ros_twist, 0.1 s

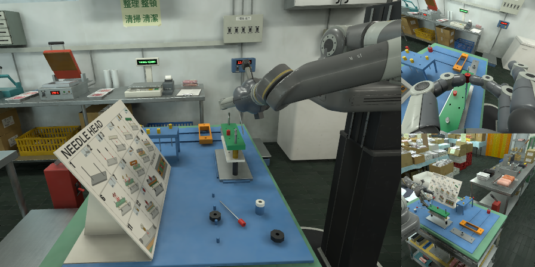R 424 78 257, 21 -92 -32, -96 -26 13, 6, tips 0 -17 157, 30 96 176, 0 12 160, -30 94 176. Base. Camera 541 902 458, 1 -94 -35, -100 0 -3

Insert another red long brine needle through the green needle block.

twist: {linear: {x: 0.001, y: -0.002, z: 0.008}, angular: {x: -0.56, y: -0.34, z: -0.27}}
gripper: {position: 0.000}
thumb: {thumb_x: 0.000, thumb_y: 0.000, thumb_z: 0.000}
index: {index_x: 0.000, index_y: 0.000, index_z: 0.000}
middle: {middle_x: 0.000, middle_y: 0.000, middle_z: 0.000}
ring: {ring_x: 0.000, ring_y: 0.000, ring_z: 0.000}
cmd_vel: {linear: {x: 0.000, y: 0.000}, angular: {z: 0.00}}
